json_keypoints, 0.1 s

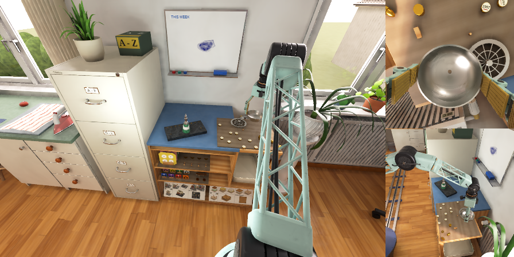R 692 -818 124, 1 -2 -100, 91 42 0, 126. Base. Camera 53 164 817, 67 -42 -62, -54 -84 0
{"arm": {"points": [690.4, -815.4, 244.2, 625.6, -848.4, 124.1, 757.8, -786.9, 124.4]}, "base": [0.0, 0.0, 0.000]}

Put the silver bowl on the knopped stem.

{"arm": {"points": [717.6, -756.4, 265.8, 656.1, -785.3, 145.9, 778.9, -727.9, 145.7]}, "base": [-0.1, 0.0, 0.000]}
